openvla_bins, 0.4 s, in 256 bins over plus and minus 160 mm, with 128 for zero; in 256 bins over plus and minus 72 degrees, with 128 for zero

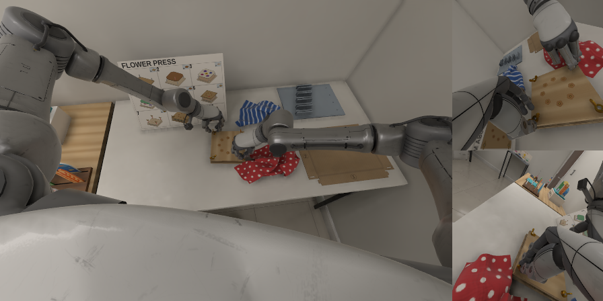R 66 21 763, 1 47 88, -100 -5 3, 0, tips 18 45 134, 25 53 134, 10 57 136, -11 47 60. L -56 -94 809, 0 47 88, -93 33 -17, 19, tips 16 -33 134, 26 -68 135, 6 -68 135, -10 -43 71. Base. Camera 736, 0 -47 -88

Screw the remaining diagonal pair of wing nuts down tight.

128 128 128 128 128 128 0 128 128 128 128 128 128 128 128 128 128 128 128 128 133 137 128 125 123 44 128 127 128 128 129 128 128 129 128 128 128 128 128 128 128
